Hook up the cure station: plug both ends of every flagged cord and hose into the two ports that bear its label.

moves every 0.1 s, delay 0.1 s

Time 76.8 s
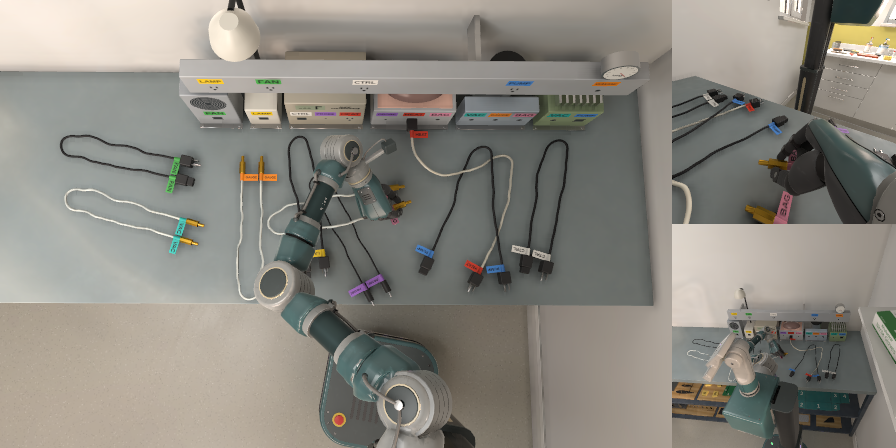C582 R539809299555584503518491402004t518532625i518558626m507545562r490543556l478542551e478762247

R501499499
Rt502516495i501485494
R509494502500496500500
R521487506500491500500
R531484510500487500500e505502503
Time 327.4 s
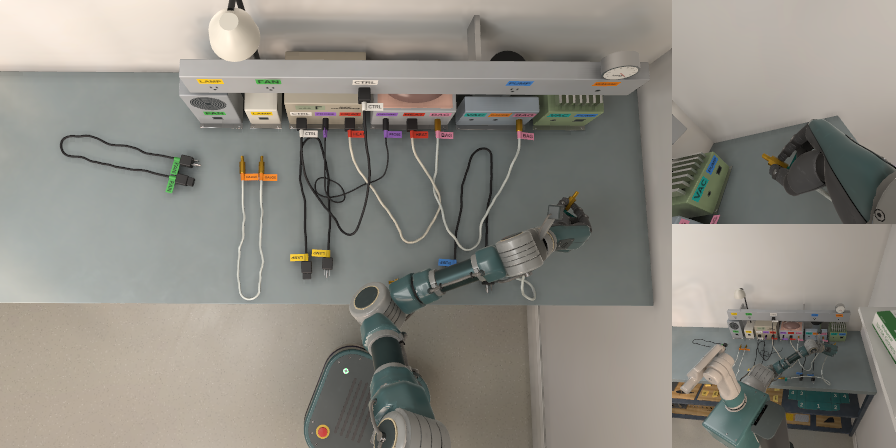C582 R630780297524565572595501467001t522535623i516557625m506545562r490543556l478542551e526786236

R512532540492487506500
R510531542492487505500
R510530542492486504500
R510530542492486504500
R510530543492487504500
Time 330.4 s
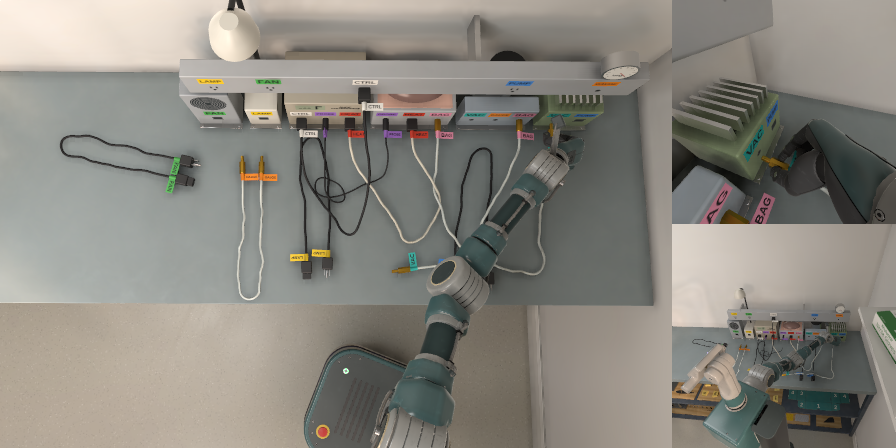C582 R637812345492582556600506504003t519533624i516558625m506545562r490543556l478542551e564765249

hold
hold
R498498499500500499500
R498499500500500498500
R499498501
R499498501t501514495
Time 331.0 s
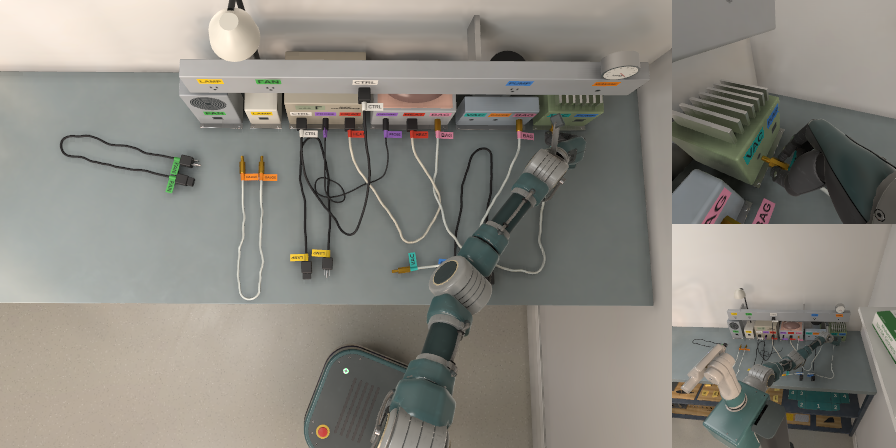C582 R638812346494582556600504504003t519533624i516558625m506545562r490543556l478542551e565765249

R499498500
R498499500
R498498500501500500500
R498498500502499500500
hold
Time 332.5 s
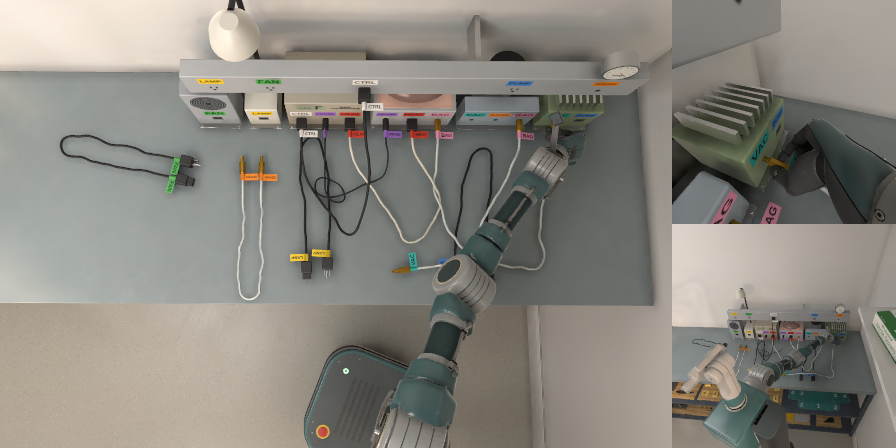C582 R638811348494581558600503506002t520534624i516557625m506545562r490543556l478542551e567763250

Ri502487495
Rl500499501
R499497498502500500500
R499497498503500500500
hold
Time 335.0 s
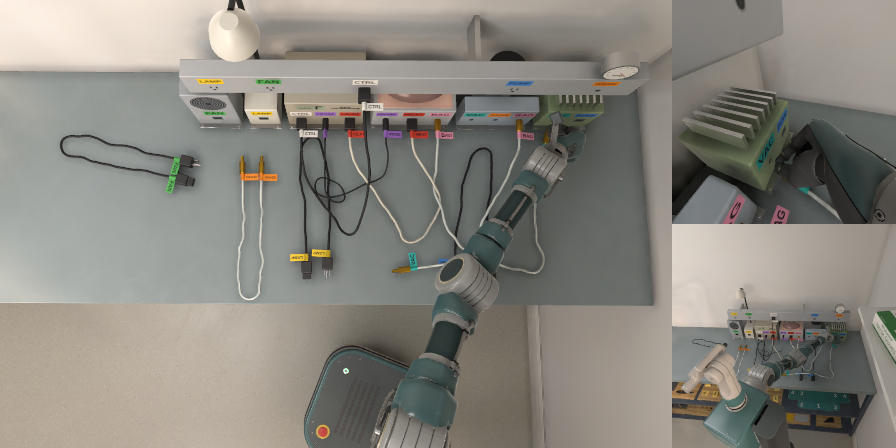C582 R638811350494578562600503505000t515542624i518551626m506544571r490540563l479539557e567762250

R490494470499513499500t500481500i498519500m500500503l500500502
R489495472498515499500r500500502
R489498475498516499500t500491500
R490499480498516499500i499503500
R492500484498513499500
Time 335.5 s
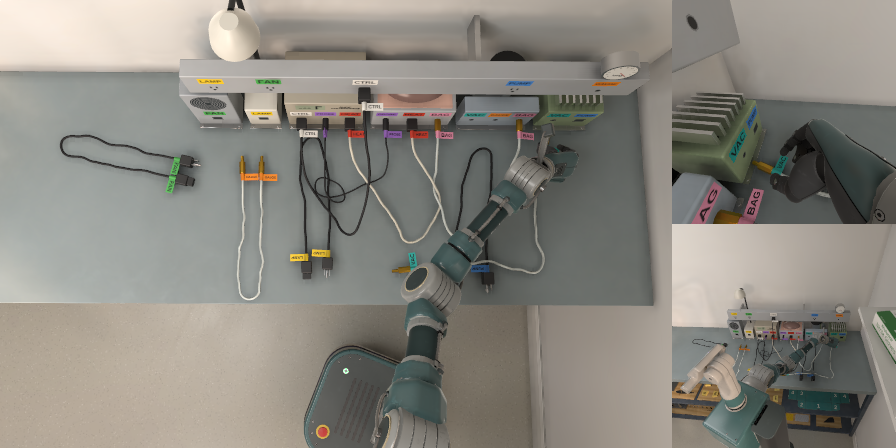C582 R634808336510580560598502481018t515524624i516570625m506544574r490540566l479539559e551775246

R495499488498509499500
R497499494
hold
hold
hold
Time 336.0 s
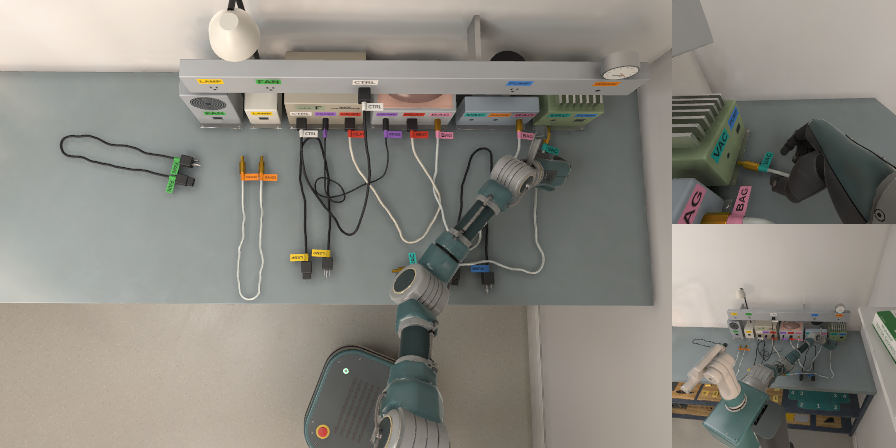C582 R632809332519581556595500468018t515523624i515570625m506544574r490540566l479539559e547777246

hold
R501499499
hold
hold
Rt500501500
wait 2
R498500498 B499499500
R496500496 B498497500
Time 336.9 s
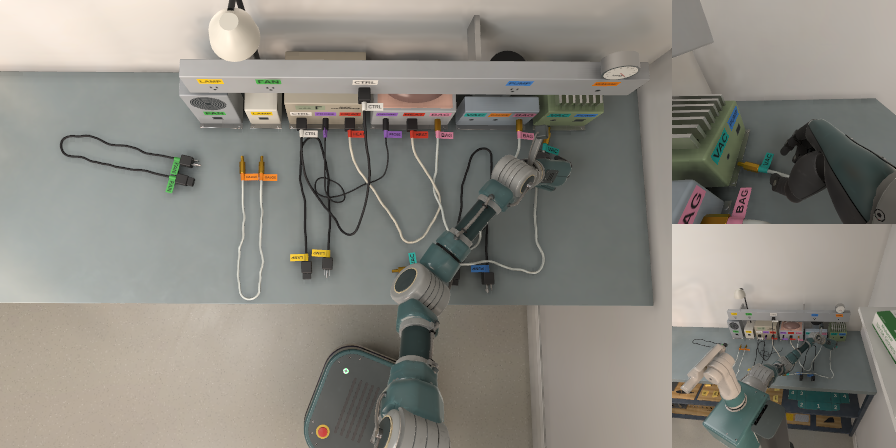C582 R632809332519581556595500468018t515524624i515570625m506544574r490540566l479539559e547776246

R495499495 B497495500
R493499494 B496492499
R491500493 B495490499
R490500492 B495489499
R488500490 B494488499
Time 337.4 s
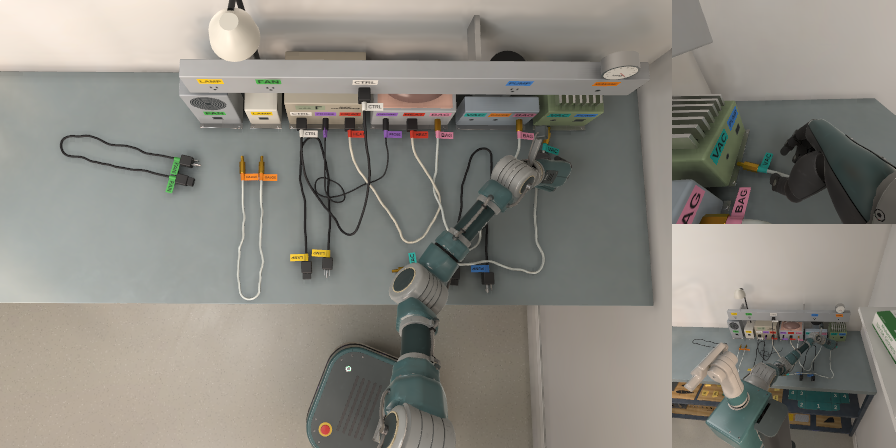C582 R632809332519581556595500468017t515524624i515570625m506544574r490540566l479539559e547779247

R487498489 B493487499
R487499490 B493486499
R488499490 B493487499
R487500490 B493487499
R488499490 B493488499
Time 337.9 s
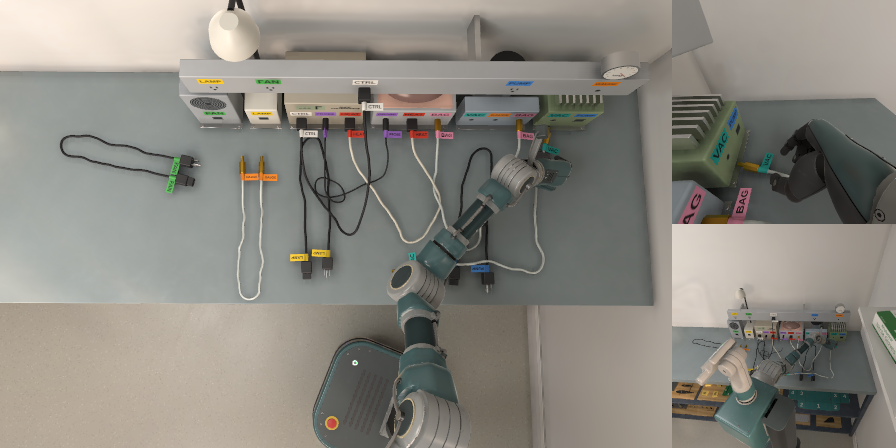C582 R632809332519581555595500467017t515524624i515570625m506544574r490540566l479539559e546783248

R490499491 B494488499
R490500492 B495490499
R492499494500499500500 B496492500
R494499495 B497494500
R496498495 B498496500
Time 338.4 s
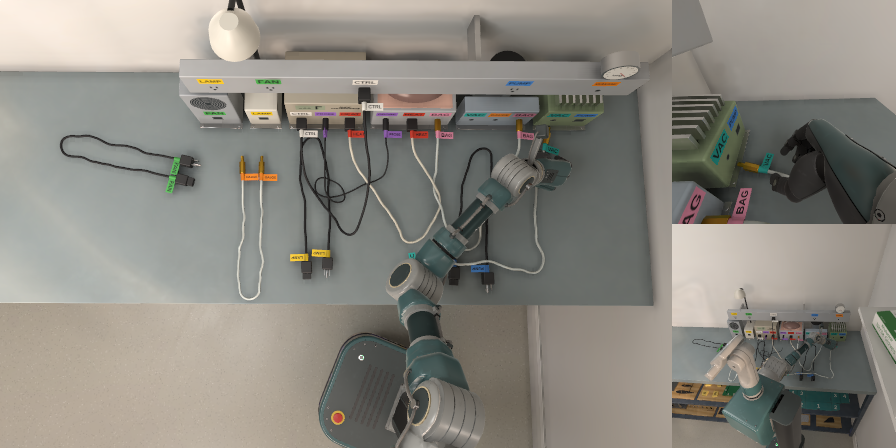C582 R632809332519581556595500468017t515524624i515570625m506544574r490540566l479539559e546786249

hold
R499500499
hold
hold
hold
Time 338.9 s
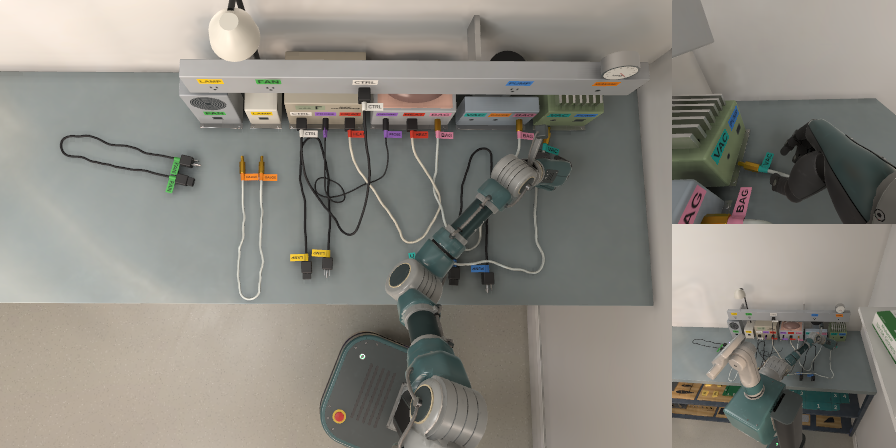C582 R632809332519581556595500468017t515524624i515570625m506544574r490540566l479539559e546786250

R504505508500500498500
R507512517499500496500
R510518524498500495500
R511521526498501495500
R508520519499501496500
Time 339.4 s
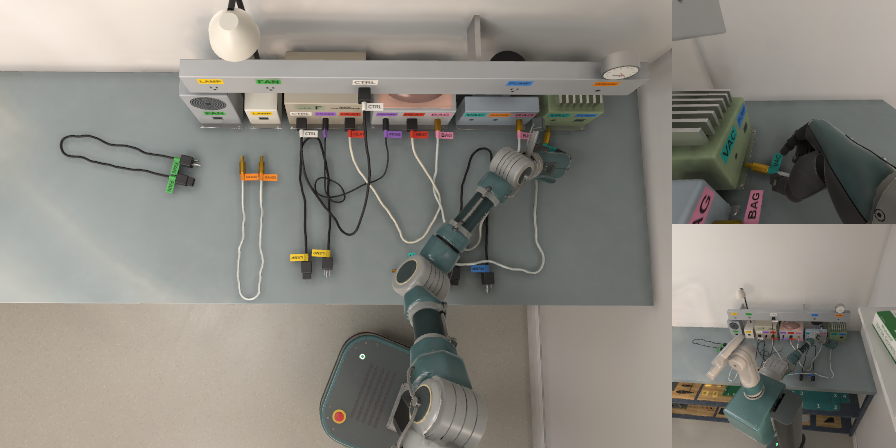C582 R635814338523581554595495468017t515524624i515570625m506544574r490540566l479539559e551784252

R504517509
R500511502t500499501
hold
R499504499t498497501
Rt497496501
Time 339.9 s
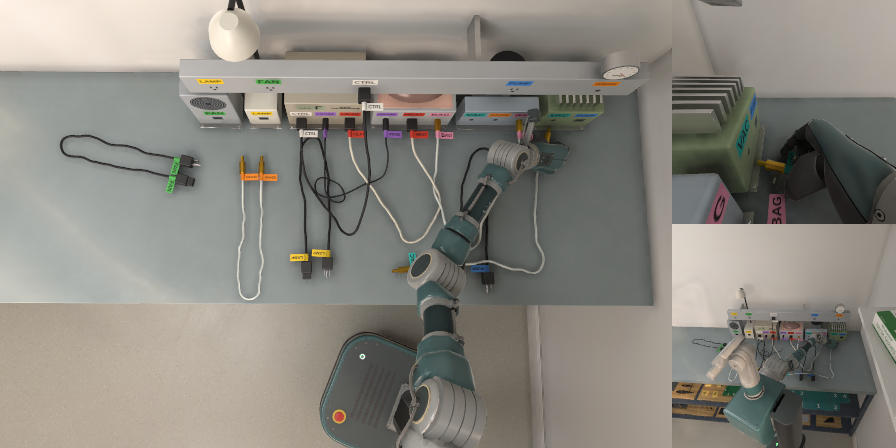C582 R638820344526580553594491467015t517527624i515570625m506544574r490540566l479539559e557781255

Rt496495501
hold
Rt496500500i500498500
Rt497503500i500496500
Rt497504500
Ri500496500
Rt497504500i500496500
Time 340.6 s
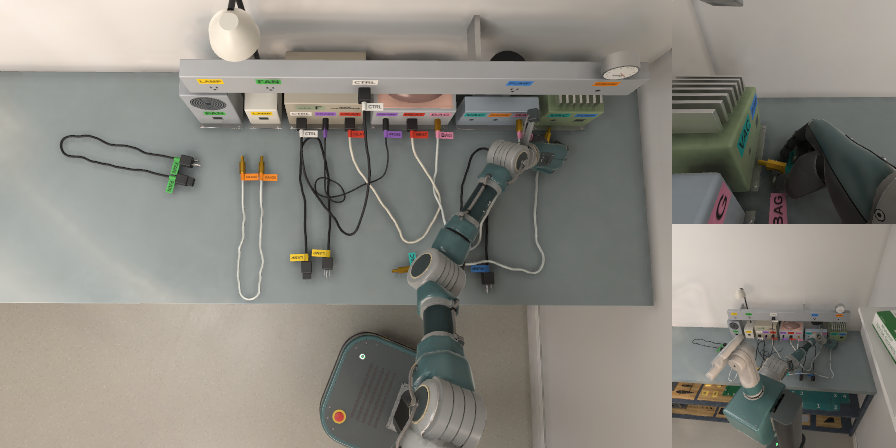C582 R637820344526580554594492467012t518528624i515567626m506544574r490540566l479539559e557781255

Ri500496500
Rt497504500i500496500
Rt497504500i501496500
Rt497504500i501495500
Rt496505500i500495500
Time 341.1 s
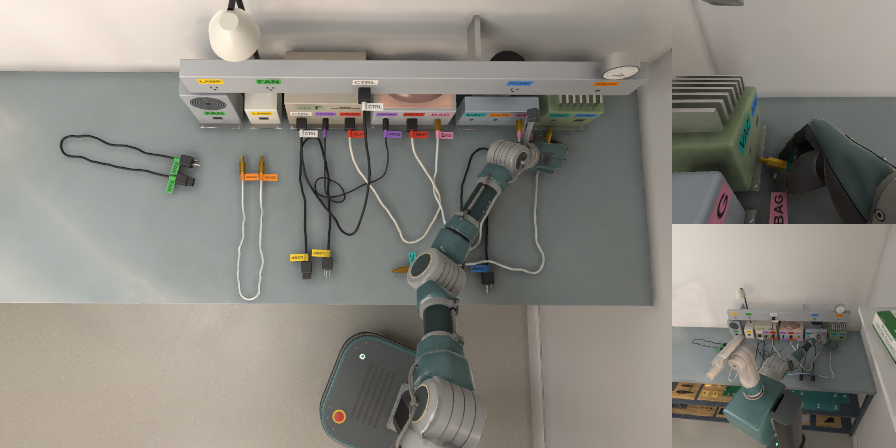C582 R637820345526580554594492467006t519532625i516562626m506544574r490540566l479539559e557781255

Rt497506498i500495498
Rt498518493i502484493m500500497r500501498l500500498
Rt500529487i505474487r500500497
Rt500532485i506471485m500500497l501500497
Rt500530486m500500497r500500497
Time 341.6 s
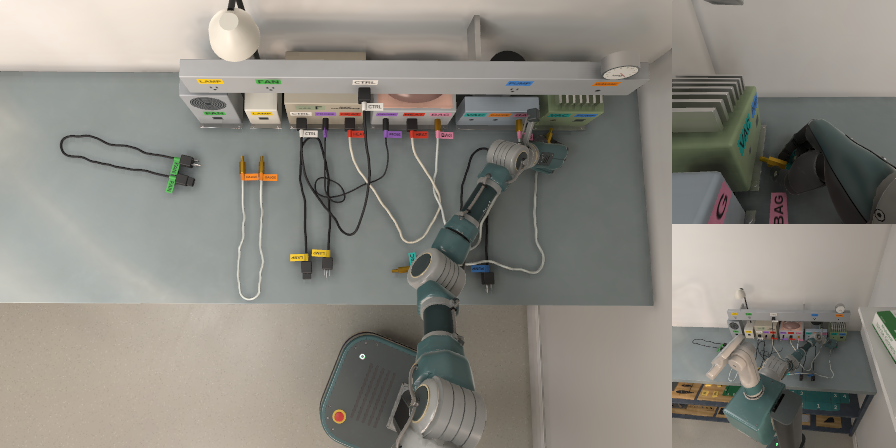C582 R638820345526580554594491467002t519534624i516559625m507544572r490540564l479539558e557781255

R500500497500500500500m500500497r500500497l501501498
R500496496m500500497l500500498
R500490495500497501500i506471485m500500497r500500497l500500498
R501483495501495503500t499526488i505474487m500500497l500500498
R501484495501494504500t499519493i504481492m500500497r500501497l500501498
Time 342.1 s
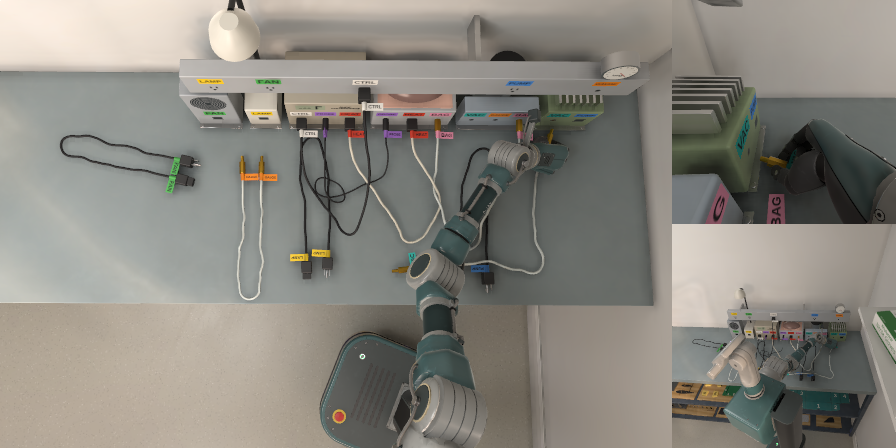C582 R638819344525581554595492469001t519535624i516559625m507544568r490540560l479540555e556782254

R501488496501494504500t498513496i502487496m500500497r500501497l500501498
R501492497501494505500m500500497l500501498
R501493498501494505500t500514495r499501498
R501494498501494505500t502514495i502486495m500501498l500501499
R501494498501494505500
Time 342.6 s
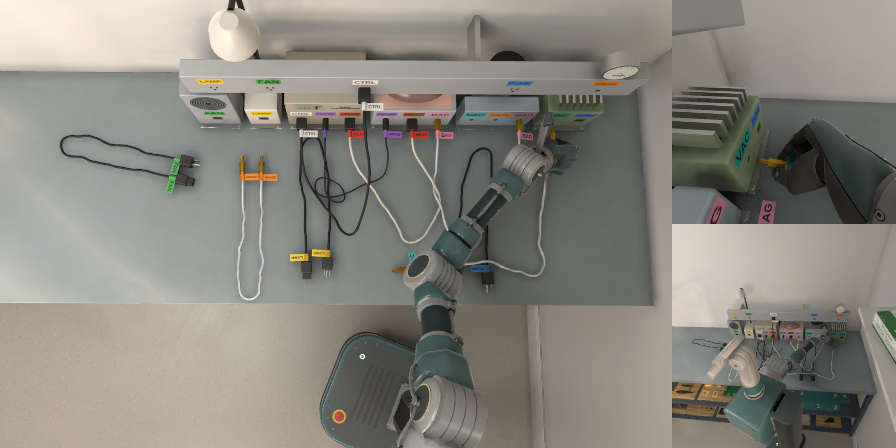C582 R638813343511581557598501479003t516534624i516559625m507544564r490541557l478541552e555782254

R502495497501494505500r500502499
R502495498501494505500
R501495498501495505500
R501495498501495504500
hold
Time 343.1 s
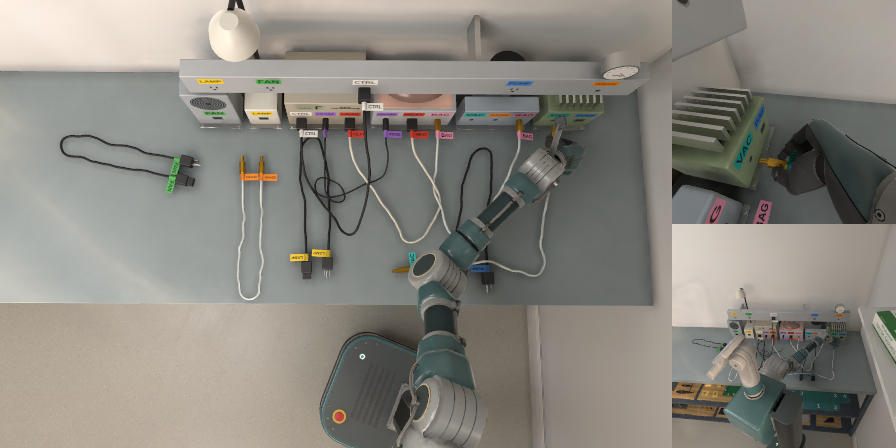C582 R638811342496580559599511491003t517534624i516559625m507545563r490543556l478542551e558782254

R500498498500499501500
hold
Rt502514495
R499499500
R499500505
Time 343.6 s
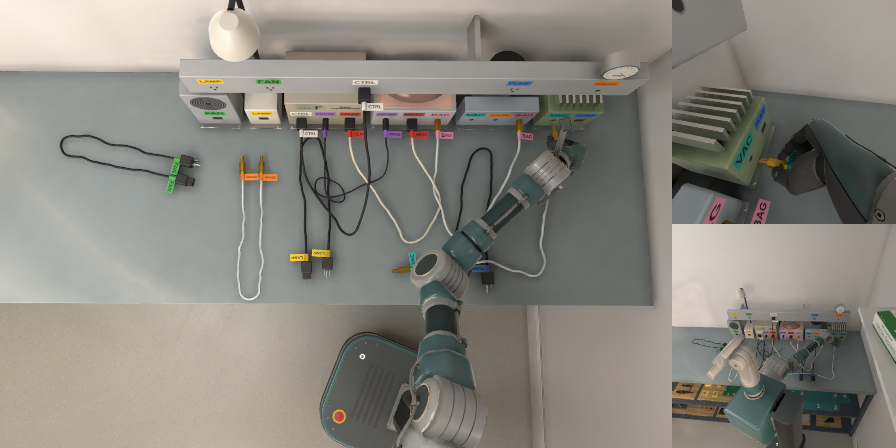C582 R638810342494580559599513493003t517534624i516559625m507545563r490543556l478542551e559782254

R500502509
R500502508
R500500504
R499498502
R499499501
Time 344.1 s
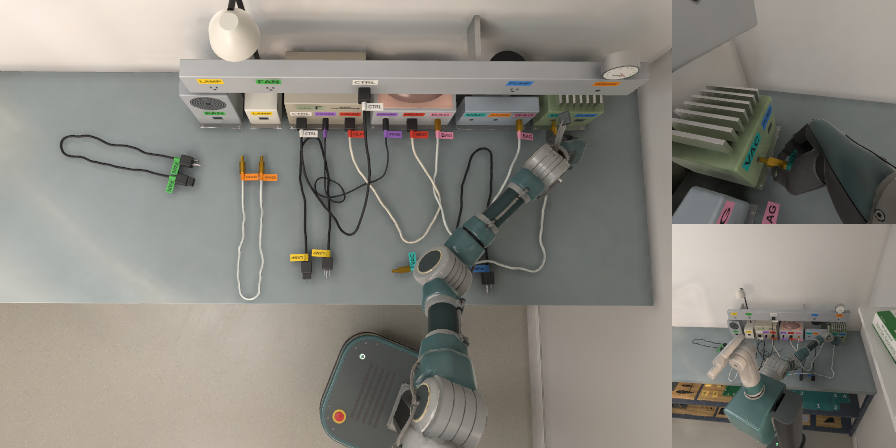C582 R638811346494580559599513493003t518534624i516559625m507545563r490543556l478542551e560780256

R499499501499500500500
R500499502t502514495
hold
hold
hold
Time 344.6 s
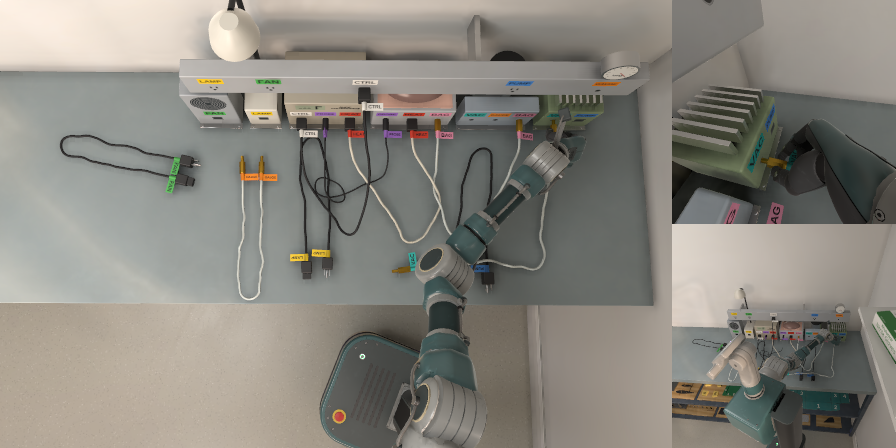C582 R638811347494581558599512493003t518534624i516559625m507545563r490543556l478542551e561779257

hold
R499498500498500500500
R499497500497500500500
R500497500
R500499500499500500500t502514496i501487495
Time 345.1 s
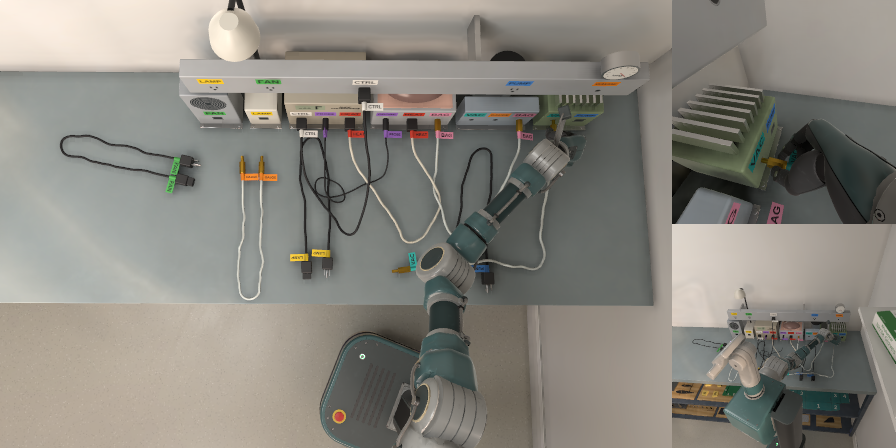C582 R638811347494582557599512493003t518534624i516559625m507545563r490543556l478542551e561778258

Rt503514496
Rt503517494i502484494
Rt504521492i504482493
Rt504526489i504477490
R499499500499500500500t504528488i505474488
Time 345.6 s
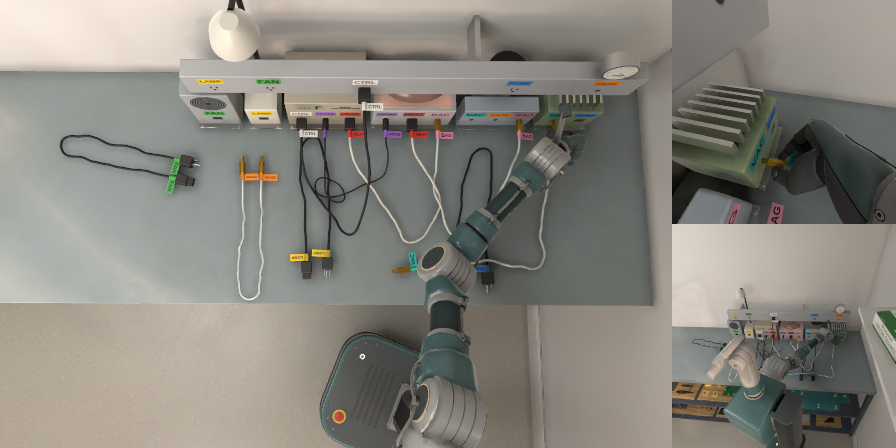C582 R638811347494583556599512492003t518534624i517559625m507545562r490543556l478542551e562777258

R499499501498500500500t504530486i503471485
R498498503
R498499503
R499500504
R499500505
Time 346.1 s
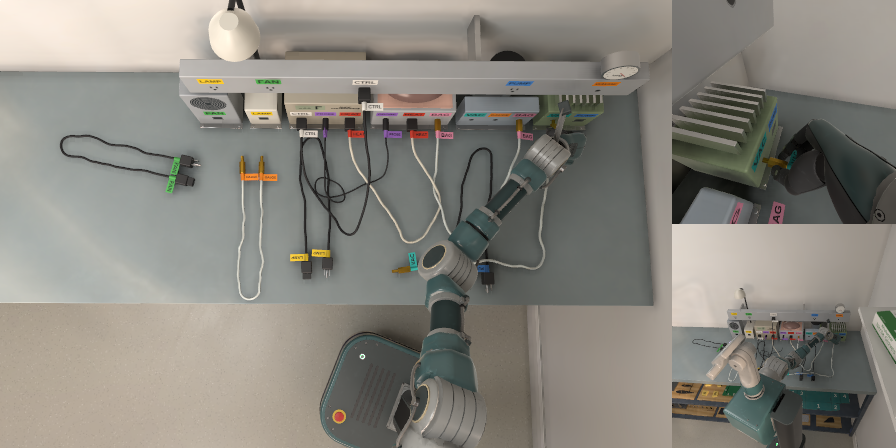C582 R638811348494584554599512492001t518535624i516558625m507545562r490543556l478542551e562776259

R498499505
R498499505
R498500505
hold
hold
